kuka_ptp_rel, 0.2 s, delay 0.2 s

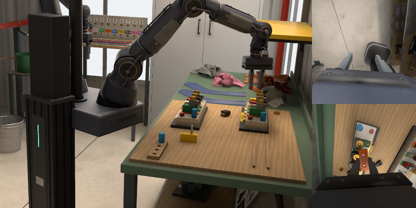R joints 51 25 12 72 -22 71 99, 394 -583 165, 0 0 -100, -71 70 0, 25. L joints 26 2 7 115 -23 58 3, 336 359 168, 0 0 -100, 18 -98 -1, 70. Torso joints 540. Base. Camera -1227 -1316 562, 77 58 -27, 61 -79 4

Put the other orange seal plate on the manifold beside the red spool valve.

R: PTP_REL {A1 -2.05, A2 -5.42, A3 2.75, A4 10.36, A5 -0.77, A6 -3.24, A7 -8.86}
R: GRIP(20.6)
L: PTP_REL {A1 0.00, A2 0.06, A3 0.00, A4 -0.04, A5 -0.01, A6 0.00, A7 0.01}
